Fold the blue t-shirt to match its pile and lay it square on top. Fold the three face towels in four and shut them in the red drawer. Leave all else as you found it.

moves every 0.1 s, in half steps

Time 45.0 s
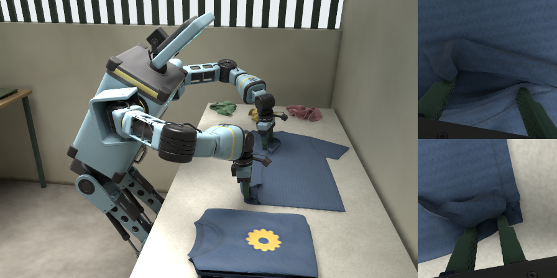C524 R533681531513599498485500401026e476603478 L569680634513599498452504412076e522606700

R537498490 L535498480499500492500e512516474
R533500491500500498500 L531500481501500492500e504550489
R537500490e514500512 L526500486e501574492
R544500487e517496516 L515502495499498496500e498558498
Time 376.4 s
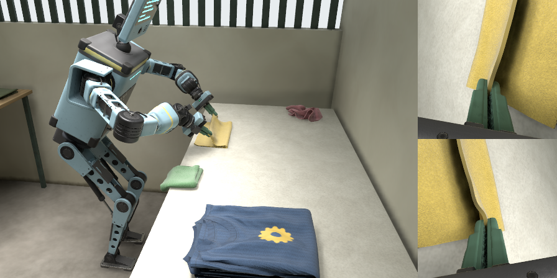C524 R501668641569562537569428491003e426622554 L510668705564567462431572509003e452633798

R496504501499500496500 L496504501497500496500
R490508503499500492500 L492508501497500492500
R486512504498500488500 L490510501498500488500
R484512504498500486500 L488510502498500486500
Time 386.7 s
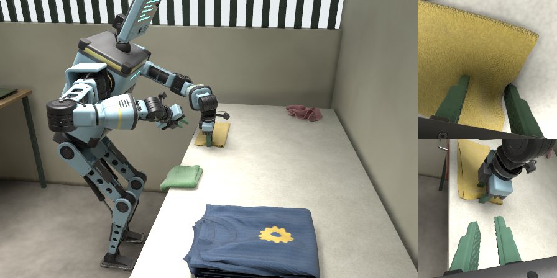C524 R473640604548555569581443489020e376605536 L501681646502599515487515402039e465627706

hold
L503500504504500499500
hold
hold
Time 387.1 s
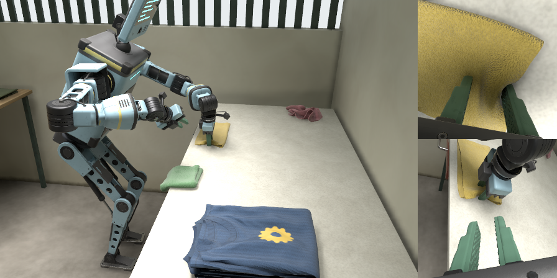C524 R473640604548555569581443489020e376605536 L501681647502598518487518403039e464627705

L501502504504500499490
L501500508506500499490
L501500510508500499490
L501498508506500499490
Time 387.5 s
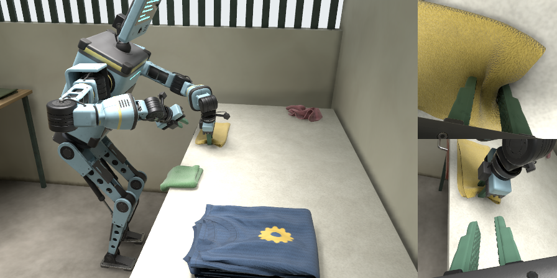C524 R473640604548555569581443489020e376605536 L501681649503598521487521403029e464626705

L501498506506500499490
L503500508506498499490
L501500506504500499491
L500500502502500500491
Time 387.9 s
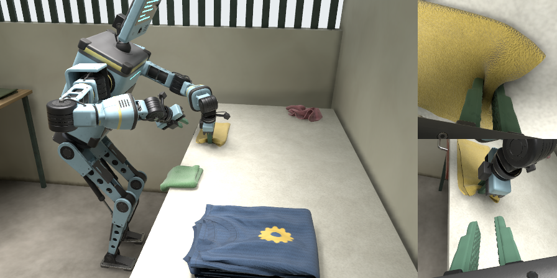C524 R473640604548555569581443489020e376605536 L502681650503597525487525404013e464626704

L500502500502500500494
L500502500500500500494
L498502500500500500495
L498504500500500500495
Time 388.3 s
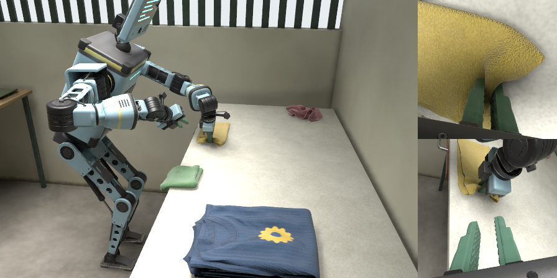C524 R473640604548555569581443489020e376605536 L502681650503596526488526404010e464626704

L500504498500500500495
hold
hold
L498496502494500501500
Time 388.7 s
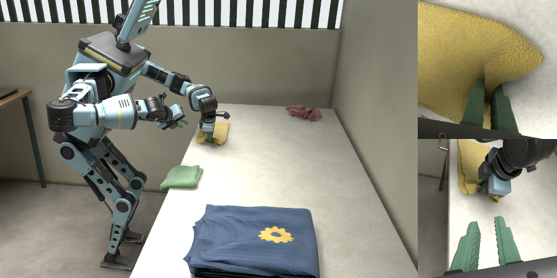C524 R473640604548555569581443489020e376605536 L502681650504597526488526404009e464625703

L499488504490500501500
L501484506488500504500
L501480508488500504500
L501478510488500502500e519498538
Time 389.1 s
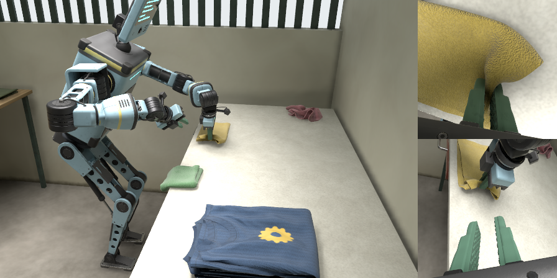C524 R473640604548555569581443489020e376605536 L502677652502598517487517402009e467626710

L501480510486500502500e518498542
L502478512484500502500
L502476516482500502500
L502476518482500504500
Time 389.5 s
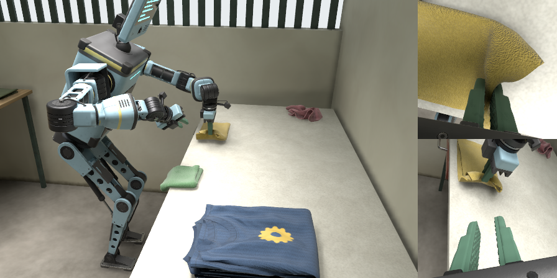C524 R473640604548555569581443489020e376604536 L502671655501600505487505401009e471627720

L503476520480500505500
L503476522478500503500
L503476524476500503500
L504478530476500505500
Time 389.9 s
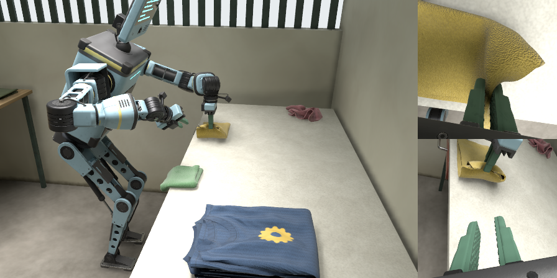C524 R473640604548555569581443489020e376604536 L503667659499600491487491401009e473630732

L504480534474500505500
L505482540472500506500
L508482543472500504500
L508488543472500504500
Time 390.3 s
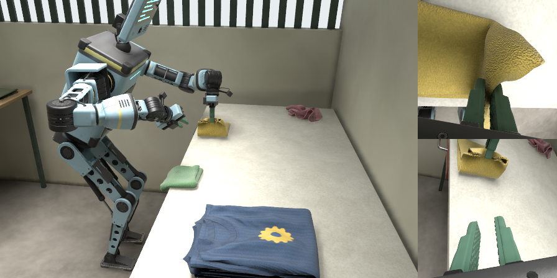C524 R473640604548555569581443489020e376604536 L504662669497595469488468406008e472635747

L506494544472502506500
L508500543474502505500
L507506541474500503500
L505510538474500503500
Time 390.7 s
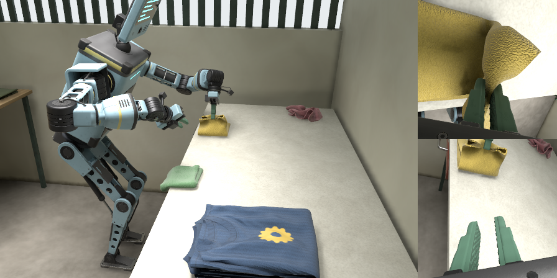C524 R473640604548555569581443489020e376604536 L506662677494588453488452413008e467641760

L505510536476500505500
L504510534478500505500
L506512531478500503500
L506512528480500503500
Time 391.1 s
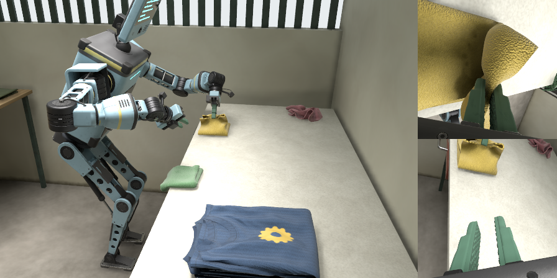C524 R473640604548555569581443489020e376604536 L507664685492577437490437423008e461647770

L503514526482500502500
L503514524484500502500
L503514522484500502500
L503514520486500502500e482510520
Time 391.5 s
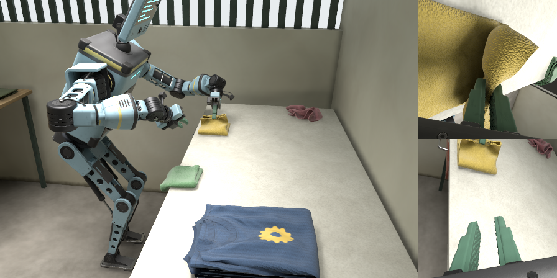C524 R473640604548555569581443489020e376604536 L508667690491569428491428432008e456651775

L502512518488500502500
L502512516488500504500
L502512516490500503500
L501508510494500501500
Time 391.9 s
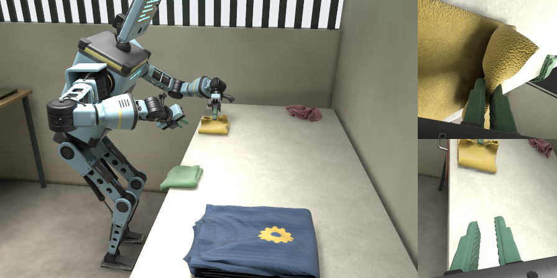C524 R473640604548555569581443489020e376604536 L508670694490563423492423437008e453653778

hold
hold
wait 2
L501502504498502500500
L501506510
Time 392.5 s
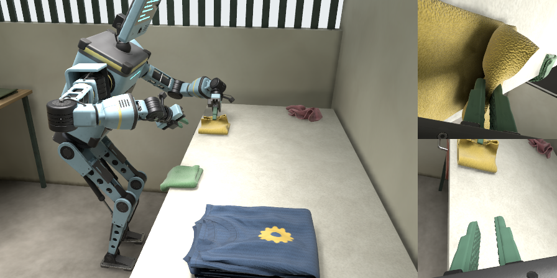C524 R473640604548555569581443489020e376604536 L508670694490563423492422438008e452654778

L502508516496500501500
L503510520494500501500
L503512522
L503510522496500501500
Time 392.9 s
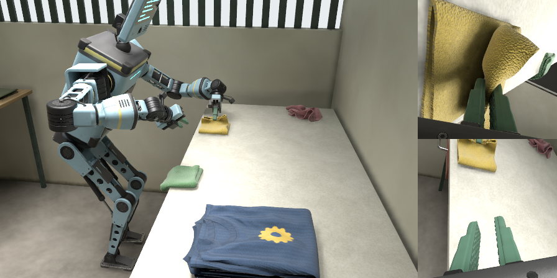C524 R473640604548555569581443489020e376604536 L509672698490561421492420440008e450655780

L502508518
L502506512496500502500
L501504506
L500502502
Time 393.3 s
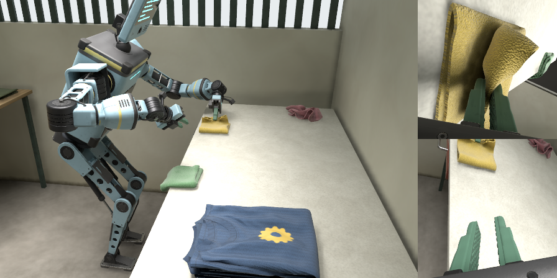C524 R473640604548555569581443489020e376604536 L509673701489559420493419442008e449655782

hold
hold
L500496500500500498521
L500494502
L501494504
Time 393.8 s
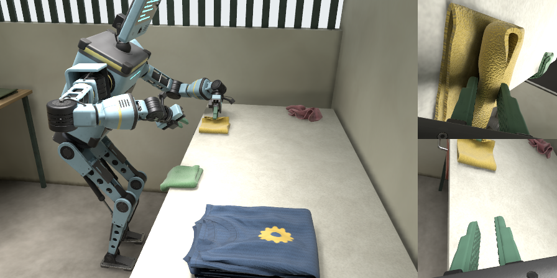C524 R473640604548555569581443489020e376604536 L509672701490559420492419442029e449655782

L501494504
hold
hold
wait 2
L501500510
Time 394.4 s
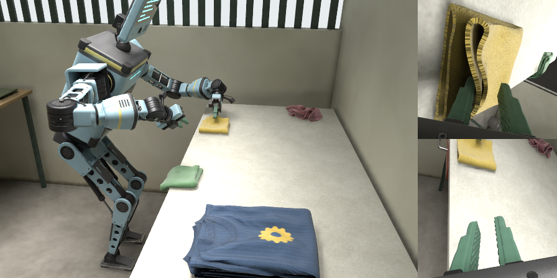C524 R473640604548555569581443489020e376604536 L509672702490559420492419442029e449655782

L503502520
L504502528
L504502534
L505502540500500502500
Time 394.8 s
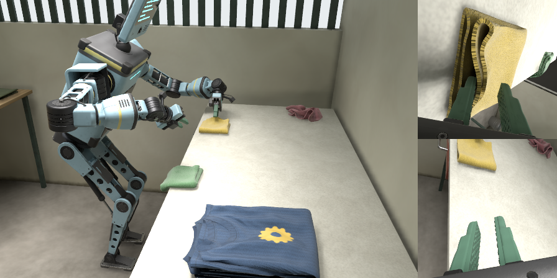C524 R473640604548555569581443489020e376604536 L510672707490559420492419442029e448654785

L506502544
L505498542
L505496536
L504496530
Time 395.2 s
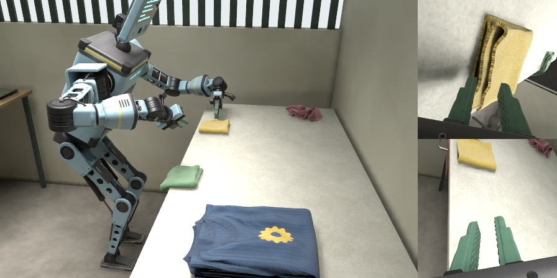C524 R473640604548555569581443489020e376604536 L511672715489559420492419442029e447652788

L503498522
L502498512
hold
hold
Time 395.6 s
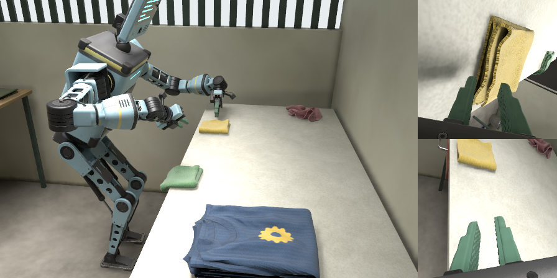C524 R473640604548555569581443489020e376604536 L511671719489559420492419442029e446652790

hold
L500492498506500499528
L501480496514500498500
L501474494518500496500
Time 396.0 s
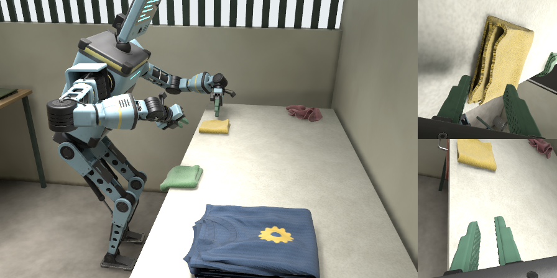C524 R473640604548555569581443489020e376604536 L511668718490564424492423437050e448650790

L501472492518500496500
L501474490520500497500
L500476488524500497500
L500484482528498496500
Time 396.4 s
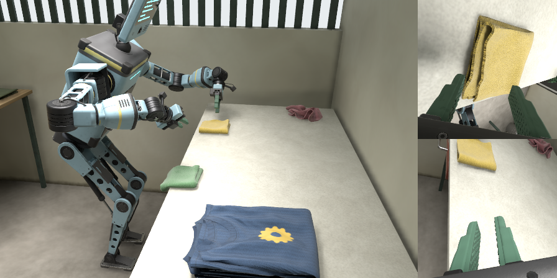C524 R473640604548555569581443489020e376604536 L511663716491574433490433427057e452645789

L497494476532498496500
L496502466534500496500
L497506458535502493500
L498508452535500493500
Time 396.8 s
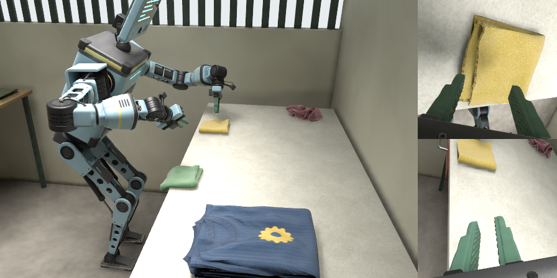C524 R473640604548555569581443489020e376604536 L511664708494590457488457411057e459641782

L498508450536500495500
L496510452534500496500
L496510456531500494500
L497512464529500494500e528478448
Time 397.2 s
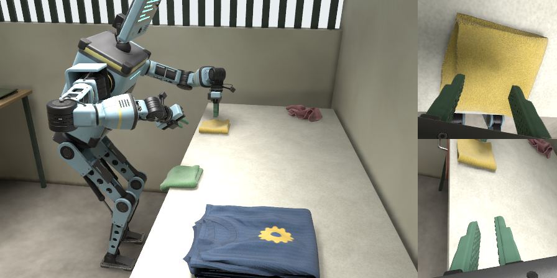C524 R473640604548555569581443489020e376604536 L510666698498598480487480403057e467637768

L498516472526500497500e523472459
L499530480520500497500e516478470
L500540482516500496500e509492475
L498544486514500498500
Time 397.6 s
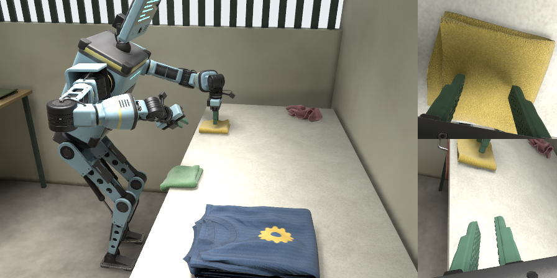C524 R473640604548555569581443489020e376604536 L509674693500600495487495401057e471633761

L498538488512500498500
L499524494508500499500
hold
L500500500
hold
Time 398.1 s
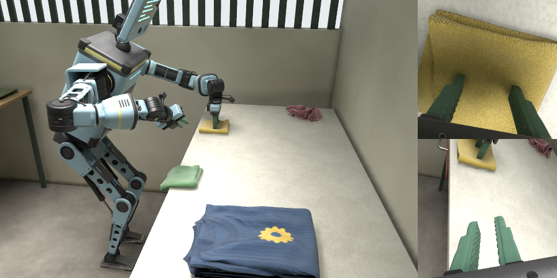C524 R473640604548555569581443489020e376604536 L509678692500600500487500401057e471634757

hold
L500502500
L500504500
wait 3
L500502500
hold
hold
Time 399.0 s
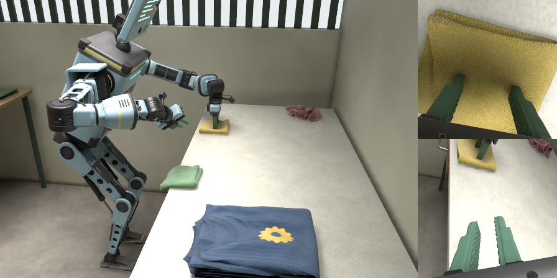C524 R473640604548555569581443489020e376604536 L509678692500600500487500401057e471634757

L497502506
L494502513
L492502517
L493502521
